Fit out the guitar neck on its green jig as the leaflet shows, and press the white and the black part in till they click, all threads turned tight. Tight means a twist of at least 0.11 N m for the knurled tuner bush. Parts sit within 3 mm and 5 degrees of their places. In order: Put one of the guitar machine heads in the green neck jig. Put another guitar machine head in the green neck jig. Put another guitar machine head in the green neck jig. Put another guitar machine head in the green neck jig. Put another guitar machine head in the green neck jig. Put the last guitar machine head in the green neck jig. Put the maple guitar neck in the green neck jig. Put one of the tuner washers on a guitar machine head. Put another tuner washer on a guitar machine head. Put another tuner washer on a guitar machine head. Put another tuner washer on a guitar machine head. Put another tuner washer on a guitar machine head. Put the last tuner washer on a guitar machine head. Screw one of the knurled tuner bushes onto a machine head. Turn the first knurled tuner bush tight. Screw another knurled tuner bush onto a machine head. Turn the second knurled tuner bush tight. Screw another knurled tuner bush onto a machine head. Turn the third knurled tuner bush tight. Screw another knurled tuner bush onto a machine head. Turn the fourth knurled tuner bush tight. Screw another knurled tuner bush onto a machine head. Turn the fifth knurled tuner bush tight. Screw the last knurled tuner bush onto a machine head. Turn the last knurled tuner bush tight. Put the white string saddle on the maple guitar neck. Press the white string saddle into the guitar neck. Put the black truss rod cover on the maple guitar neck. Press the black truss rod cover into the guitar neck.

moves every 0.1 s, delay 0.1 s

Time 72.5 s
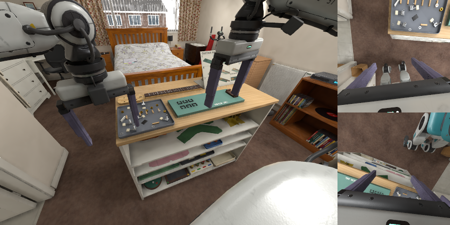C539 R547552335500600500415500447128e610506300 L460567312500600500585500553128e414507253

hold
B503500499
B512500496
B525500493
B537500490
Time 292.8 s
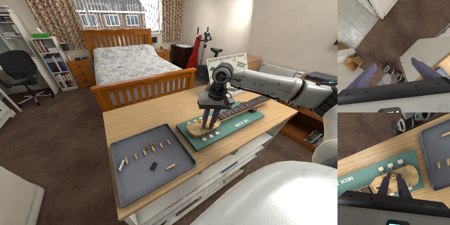C539 R549603351500600500402500482025e611540309 L384569264500600500518500598128e378516191

R500500500501445500475
R500500500501461500500
R501500500500479499500
R500500500500492499500
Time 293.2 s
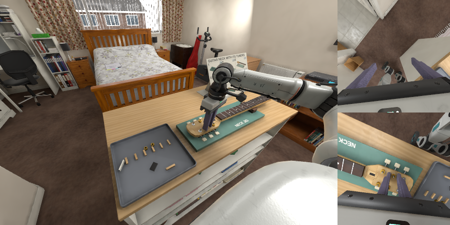C539 R549603351500600500429500430015e611540309 L384569264500600500518500598128e378516191

R500500500500498500500
hold
hold
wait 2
R500500500500525500500
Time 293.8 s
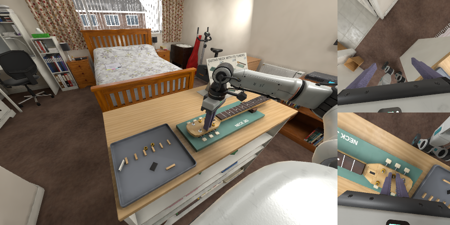C539 R549603351500600500430500428015e611540309 L384569264500600500518500598128e378516191

R500500500500549500500
R500500500500557500500
R500500500500558500500
R500500500499558500500
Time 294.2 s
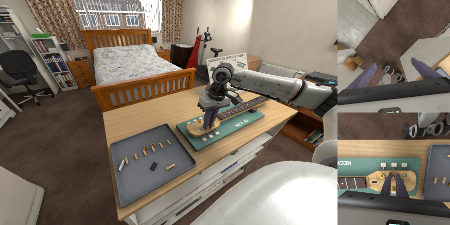C539 R549603351500600500401500489015e611541309 L384569264500600500518500598128e378516191

R500500500499558500500
R500500500500558500500
R500500500500558500500
R500500500500559501500
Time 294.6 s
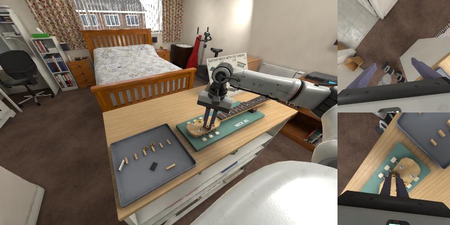C539 R549603351500600500428500569015e611541309 L384569264500600500518500598128e378516191

R500500500500559500500
R500500500500558500500
R499500500500558500500
R500500500500558500500
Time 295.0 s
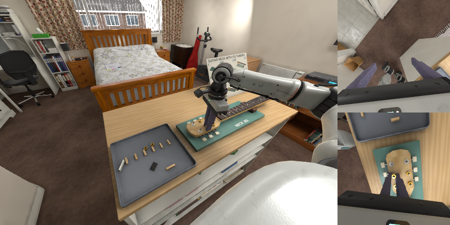C539 R549603351500600500507500600015e611541309 L384569264500600500518500598128e378516191

R500500500500558500500e502496500
R500500500501559501500
R500500501501559500500
R500500501500558500500
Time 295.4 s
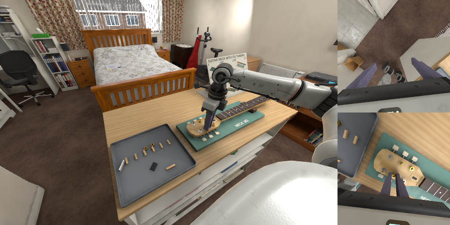C539 R549603351500600500582500558015e611541309 L384569264500600500518500598128e378516191

R500500501500558500500
R500500501501558500500
R500500501501558500500
R500500501500558500500
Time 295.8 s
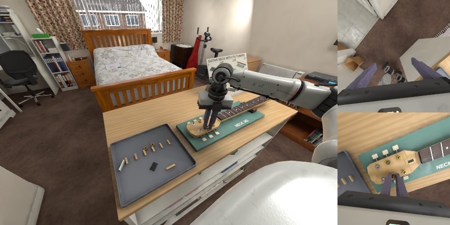C539 R549603351500600500597500475015e611541309 L384569264500600500518500598128e378516191

R500500501500559500500
R500500501500559500500
R500500501501558500500
R500500501501558500500
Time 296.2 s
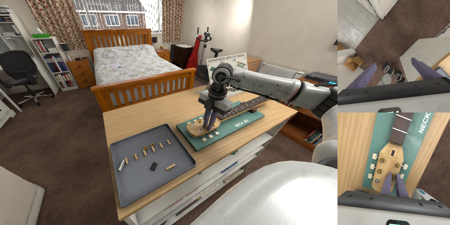C539 R549603351500600500542500409015e611541309 L384569264500600500518500598128e378516191

R500500500500555500510
R500500500500539500509
hold
R500500500500484500500
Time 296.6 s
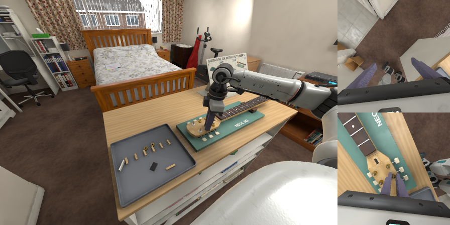C539 R549603351500600500476500403015e611541309 L384569264500600500518500598128e378516191

R500500500500456500500
R500500500500444500500
R500500500500442500500e500497501
R500500500500442500500
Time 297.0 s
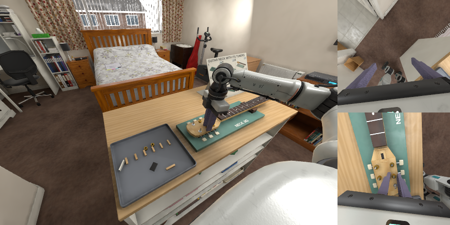C539 R549603351500600500539500408024e611541309 L384569264500600500518500598128e378516191

R500500500501442500500
R500501500501441500500
R500500500500441500500
R500500500500442500500
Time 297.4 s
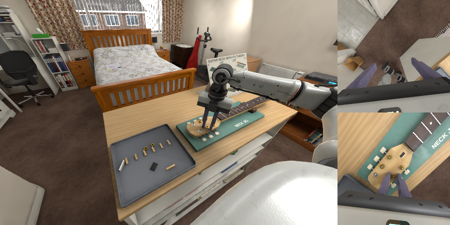C539 R549603351500600500596500471024e611541309 L384569264500600500518500598128e378517191

R500500500500442500500
R500500500500442500500
R500500500500442500500
R500500500500442500500
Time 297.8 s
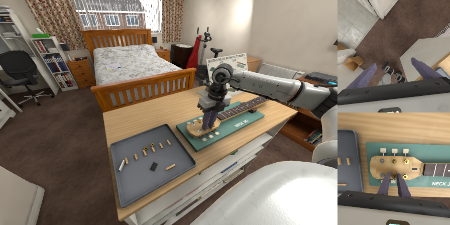C539 R549604351500600500583500555024e611542309 L384569264500600500518500598128e378517191

R500500500500442500500
R500500500500442500500
R500500500500442500500
R500500500500441500500
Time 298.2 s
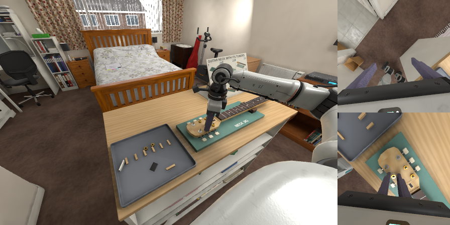C539 R549603351500600500511500599024e611542309 L384569264500600500518500598128e378516191

R500500500500441500500e501496500 Le500501500
R500500500500442500500
R500499500500442500500
R500500500500442500500
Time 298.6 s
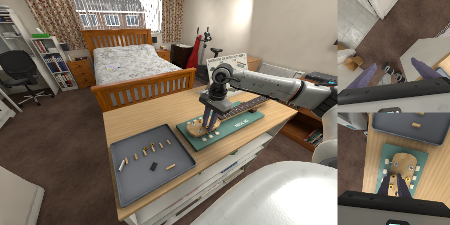C539 R549603351500600500430500572024e611541309 L384569264500600500518500598128e378516191

R500500500500442500500
R500500500500442500500
R500500500500442500500
R500500500500442500500
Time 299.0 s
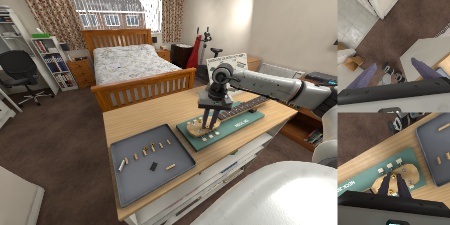C539 R549603351500600500400500493024e611541309 L384569264500600500518500598128e378516191

R500500500500445500476
R500500500500461500500
R500500500500479500500
R500500500501492500500
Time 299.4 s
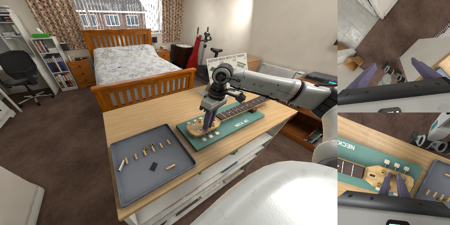C539 R549603351500600500427499431015e611541309 L384569264500600500518500598128e378516191

hold
R500500500500500500500
hold
hold
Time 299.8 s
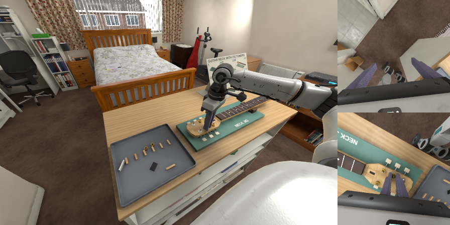C539 R549603351500600500430500428015e611541309 L384569264500600500518500598128e378516191

hold
R500500500500524500500
R500500500500549500500
R500500500500558500500
